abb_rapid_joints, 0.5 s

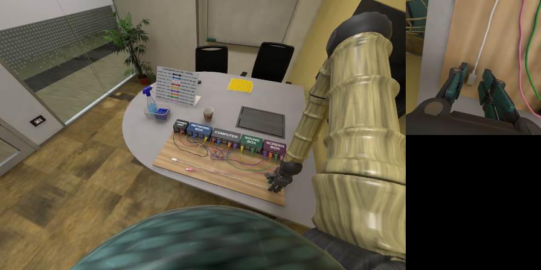R joints 116 27 -18 127 -17 15 102, 408 -460 55, 0 -1 -100, 90 -43 0, 34. Torso joints 792. Camera 128 -13 887, 65 -10 -75, -15 -99 0
MoveAbsJ [116.0,26.5,-17.8,127.3,-17.5,15.0,101.5], vmax, fine, tool0;
g_MoveTo 34.1;
Set_torso [791.6];

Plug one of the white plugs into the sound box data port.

MoveAbsJ [114.8,27.2,-17.6,126.6,-17.6,15.5,101.2], vmax, fine, tool0;
g_MoveTo 25.1;
